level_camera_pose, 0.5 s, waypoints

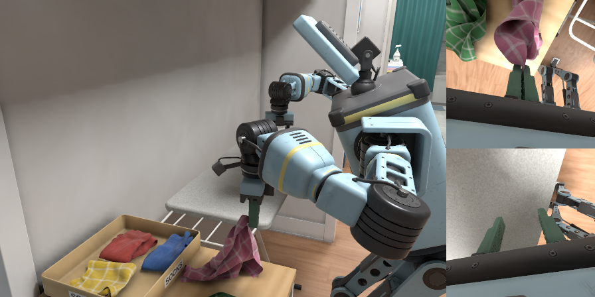R 220 454 1404, 0 100 0, 100 0 -4, 55. L 69 437 745, -2 100 1, 26 0 97, 2. Base. Camera 1466, 0 33 95, 100 1 0
R555614601500600500600500496055 L517609436498600501526500597002 B500500500

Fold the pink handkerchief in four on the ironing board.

L512588439500600503526497597000
